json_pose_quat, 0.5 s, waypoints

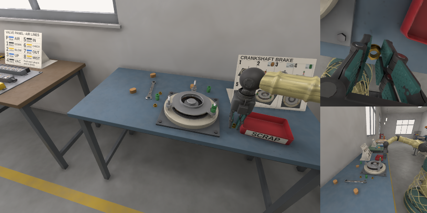R 544 -504 89, 0 0 -100, -59 -81 0, 18. Base. Camera 132 -24 608, 75 -22 -62, -28 -96 0
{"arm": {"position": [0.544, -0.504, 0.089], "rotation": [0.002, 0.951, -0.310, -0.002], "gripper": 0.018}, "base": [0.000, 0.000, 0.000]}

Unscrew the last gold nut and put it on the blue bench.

{"arm": {"position": [0.536, -0.508, 0.019], "rotation": [0.002, 0.920, -0.393, -0.002], "gripper": 0.000}, "base": [0.000, 0.000, -0.001]}
